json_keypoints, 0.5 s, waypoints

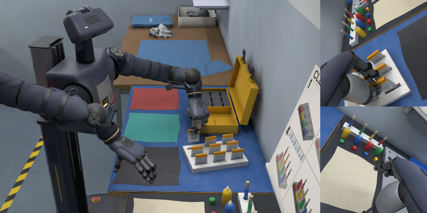R 367 -395 211, 0 0 -100, 100 0 0, 96, tips 15 -12 123, 21 106 124, 4 106 125, -13 107 122, -28 104 102. L 479 43 109, 0 0 -100, -44 90 0, 2, tips 15 -37 124, 24 -53 126, 6 -54 125, -10 -42 56, -22 -41 51. Base. Camera 681 -1268 946, -22 85 -48, 97 25 -1
{"right": {"points": [367.1, -395.3, 331.1, 309.0, -395.2, 211.1, 425.0, -395.2, 211.0], "thumb": [14.9, -12.0, 123.1], "index": [21.1, 105.6, 124.2], "middle": [3.9, 106.3, 125.3], "ring": [-12.5, 106.7, 121.6], "little": [-28.2, 104.4, 102.2]}, "left": {"points": [478.5, 42.8, 228.7, 473.8, 52.8, 108.7, 483.7, 32.8, 108.7], "thumb": [15.2, -36.6, 123.8], "index": [24.0, -53.5, 125.6], "middle": [6.0, -54.4, 125.0], "ring": [-10.1, -41.6, 56.3], "little": [-21.5, -41.1, 51.5]}, "base": [0.0, 0.0, 0.000]}

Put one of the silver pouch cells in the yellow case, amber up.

{"right": {"points": [366.9, -395.2, 331.1, 308.9, -395.2, 211.1, 424.9, -395.2, 211.1]}, "left": {"points": [485.9, 116.4, 267.9, 479.4, 124.1, 147.9, 491.7, 108.4, 147.9], "thumb": [17.1, -49.4, 119.2], "index": [22.1, -45.8, 122.7], "middle": [6.2, -48.6, 122.2], "ring": [-10.2, -42.7, 55.7], "little": [-21.5, -42.0, 50.5]}}
